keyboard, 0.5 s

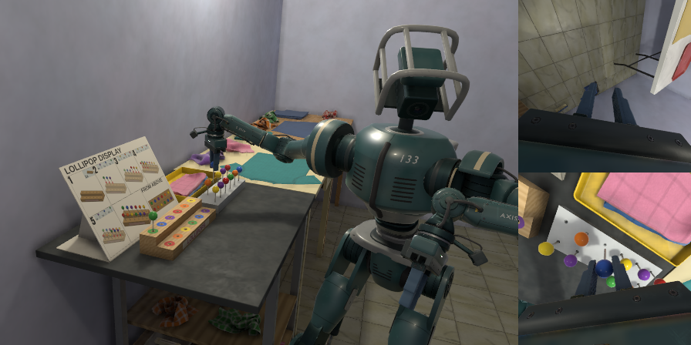R -146 522 1548, 0 100 -1, -46 0 89, 25. L 322 478 668, -38 82 -42, -54 -57 -61, 28. Base. Camera 659, 2 33 94, 100 -7 0

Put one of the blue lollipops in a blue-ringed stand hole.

R> a20 r37 s62 x5
